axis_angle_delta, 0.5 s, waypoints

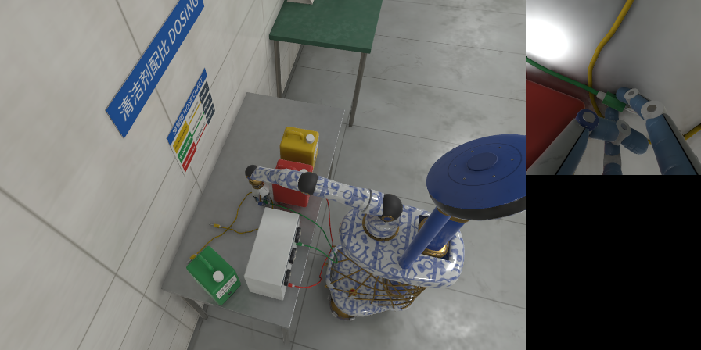R 626 -61 823, -19 3 -98, 96 -19 -19, 23, tips 0 28 103, 15 4 152, -13 5 150. Base. Camera 250 784 2559, 21 -49 -85, -96 -29 -8

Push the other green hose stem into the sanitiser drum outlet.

position: 2.1 2.1 0.1; rotation: -0.08 0.10 0.99 2.3; gripper: 0.8; index: -1.5 -0.3 -0.5; middle: 1.3 0.0 -0.4
base: 0.0 0.0 0.0
